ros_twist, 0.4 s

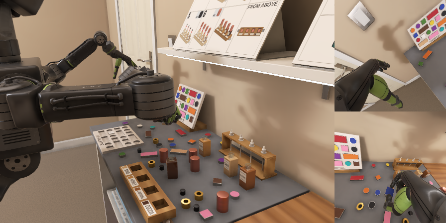R 478 -67 115, 13 33 -94, 86 -51 -5, 11, tips 18 28 107, 18 65 108, 6 45 63, -10 43 56, -22 41 51. L 480 449 215, 1 0 -100, -100 0 -1, 96, tips 15 12 123, 21 -106 124, 4 -106 125, -13 -107 122, -28 -104 102. Base. Camera 126 -876 448, 38 87 -31, 91 -42 -4

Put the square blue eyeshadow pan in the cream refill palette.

right_twist: {linear: {x: -0.054, y: 0.221, z: -0.002}, angular: {x: -0.01, y: 0.05, z: 0.35}}
right_gripper: {position: 0.000}
right_thumb: {thumb_x: 0.000, thumb_y: 0.000, thumb_z: 0.000}
right_index: {index_x: 0.000, index_y: 0.000, index_z: 0.000}
right_middle: {middle_x: 0.000, middle_y: 0.000, middle_z: 0.000}
right_ring: {ring_x: 0.000, ring_y: 0.000, ring_z: 0.000}
right_little: {little_x: 0.000, little_y: 0.000, little_z: 0.000}
left_twist: {linear: {x: 0.000, y: 0.000, z: 0.000}, angular: {x: 0.00, y: 0.00, z: 0.00}}
left_gripper: {position: 0.096}
left_thumb: {thumb_x: 0.000, thumb_y: 0.000, thumb_z: 0.000}
left_index: {index_x: 0.000, index_y: 0.000, index_z: 0.000}
left_middle: {middle_x: 0.000, middle_y: 0.000, middle_z: 0.000}
left_ring: {ring_x: 0.000, ring_y: 0.000, ring_z: 0.000}
left_little: {little_x: 0.000, little_y: 0.000, little_z: 0.000}
cmd_vel: {linear: {x: 0.000, y: 0.000}, angular: {z: 0.000}}
